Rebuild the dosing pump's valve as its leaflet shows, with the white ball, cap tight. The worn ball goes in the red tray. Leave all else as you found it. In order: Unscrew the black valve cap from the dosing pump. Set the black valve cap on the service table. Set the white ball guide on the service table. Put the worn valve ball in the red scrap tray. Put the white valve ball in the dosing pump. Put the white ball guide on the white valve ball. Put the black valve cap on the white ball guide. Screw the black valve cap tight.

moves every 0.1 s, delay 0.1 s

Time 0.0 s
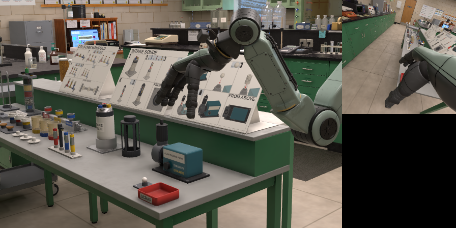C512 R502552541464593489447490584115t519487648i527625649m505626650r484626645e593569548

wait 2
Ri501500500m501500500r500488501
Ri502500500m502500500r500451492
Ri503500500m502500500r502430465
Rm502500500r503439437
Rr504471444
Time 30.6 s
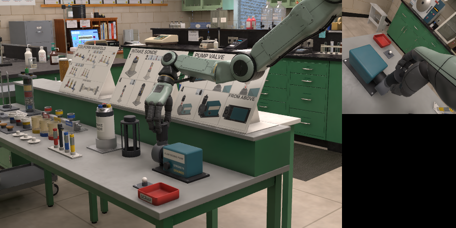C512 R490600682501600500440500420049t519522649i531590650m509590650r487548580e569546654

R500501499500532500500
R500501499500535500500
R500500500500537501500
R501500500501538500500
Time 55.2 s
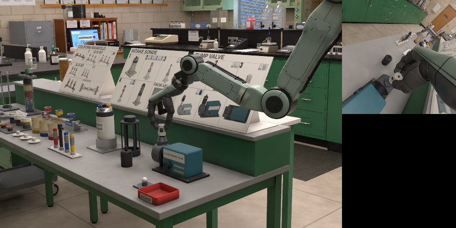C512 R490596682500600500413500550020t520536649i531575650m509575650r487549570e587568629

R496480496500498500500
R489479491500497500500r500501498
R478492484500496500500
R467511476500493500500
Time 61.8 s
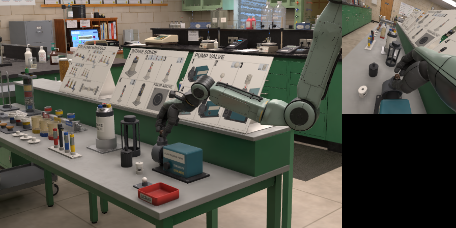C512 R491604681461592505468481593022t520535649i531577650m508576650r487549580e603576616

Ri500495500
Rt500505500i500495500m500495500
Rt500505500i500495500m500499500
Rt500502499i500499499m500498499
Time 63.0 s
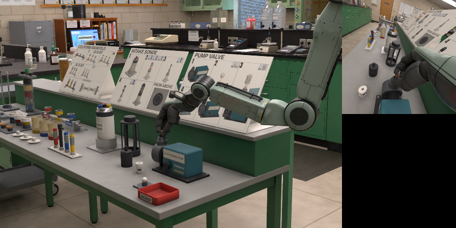C512 R491604681461592505468481593011t520542648i531572650m508571650r487549573e603576616

R500478499t500508498r500501497
R499476487501497500500r500501497
R499482470501493500500r500501497
R499492457500491500500t501509497m499495498
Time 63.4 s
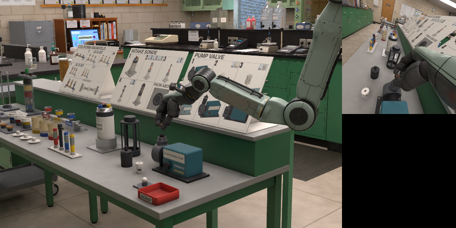C512 R491596677461592505465480592010t519542649i531572650m509571650r487550569e603576615

R499501451500490499500i498495498r500501499
R498506449500489499500
R498507449500488500500
R499507449500488500500
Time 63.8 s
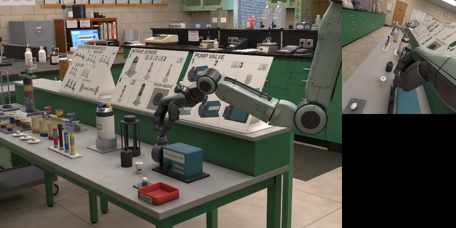C512 R490597652461592498449480584010t520542648i530572650m508570650r487551568e611578609

R499506448499489500500
R498506448499489499500
R498506449500488499500
R498507449500488500500
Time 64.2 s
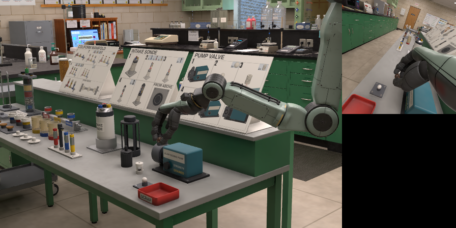C512 R490600629463593493436480574010t520542648i530572650m508570650r487551568e616579606

R498506448499489500500
R499510453499490499500
R499516460499491499500
R499524472499494500500
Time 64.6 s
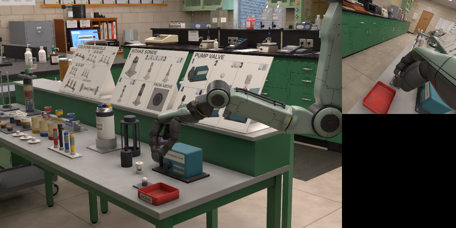C512 R490603610465593488426481564010t520542648i530572650m508570650r487551568e618579604

R499530484499497500500
R499530492
R500526496
R501517499
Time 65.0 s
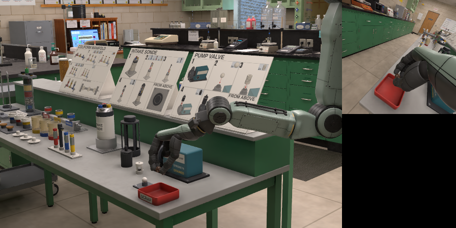C512 R489617603466593486423481562010t520542648i530572650m508570650r487551568e620579604

hold
hold
hold
hold
R499509500
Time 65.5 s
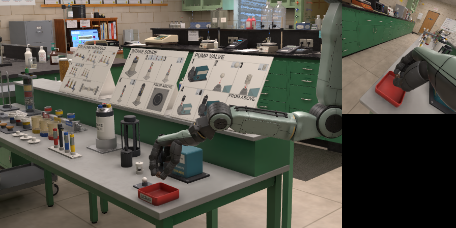C512 R489619603466593486423481562010t520542648i530572650m508570650r487551568e620579604

R499518501
R499519501
R500517501
R500516501
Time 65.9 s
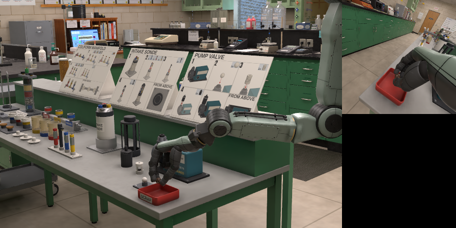C512 R489625603466593485423481562010t520542648i530572650m508570650r487551568e620579604

R501515500
R500514500
R500513500
R500508500
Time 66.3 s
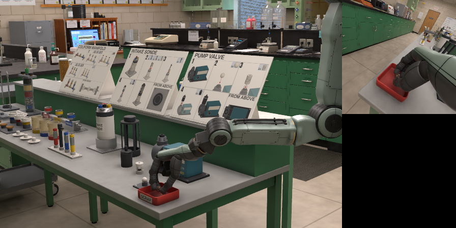C512 R489632603466593485423481561010t520542648i530572650m508570650r487551568e620579604

hold
hold
hold
Rt500504499i500497499m500498499
Rt499500500i500499500m500499500
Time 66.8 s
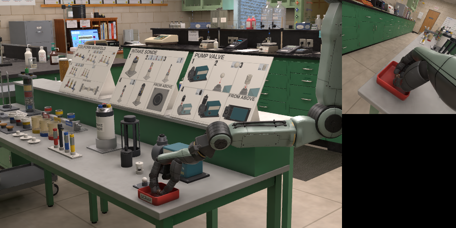C512 R489634603466593486423481562010t520542648i530572650m508570650r487551568e620579604

Rt500499500i500501500m500501500
hold
Rt500499500i500502500m500502500
hold
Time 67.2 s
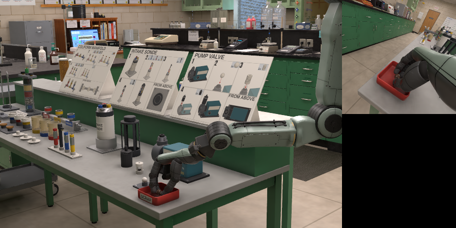C512 R489634603466593486423481562013t519540649i531573650m508571650r487551568e620579604

Rt500498500i500503500m500503500
Ri500502500
Ri500501500m500503500r500498504
Rr500499506
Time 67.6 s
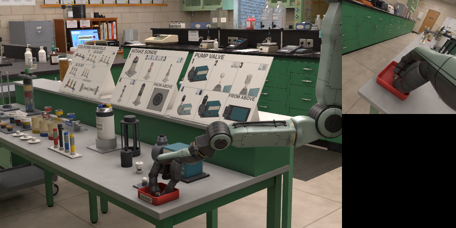C512 R489634603466593486423481562018t519538649i531576650m508574650r487551568e620579604

R500494500m500501500r500499506
R500484500t500499500r500499507
R500474501501500500500r500499506
R500467501
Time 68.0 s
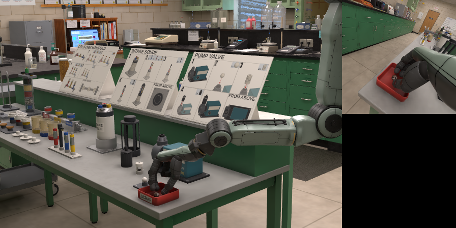C512 R489629603465593486424481562019t519538649i531575650m508575650r487549576e620579604

R498470509501499501500
R493480523502498501500
R490490534503498502500t500496500i500503500m500503500
R488499541504498502500r500499501
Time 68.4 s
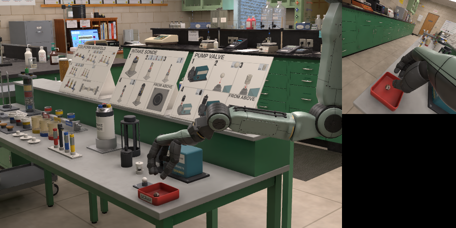C512 R487617610464593487423478559020t519537649i531575650m508575650r487549579e619579605

R488505540504498502500
R490507536504498502500
R493511527503499502500
R496515516
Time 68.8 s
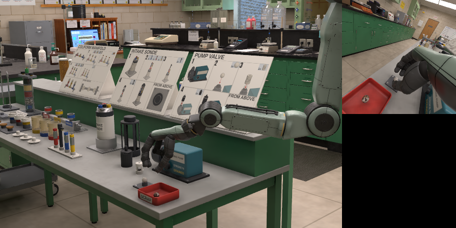C512 R482620627462592491421473555026t519533649i531578650m508578650r487548580e614579606

R499514507
hold
R500501500
hold
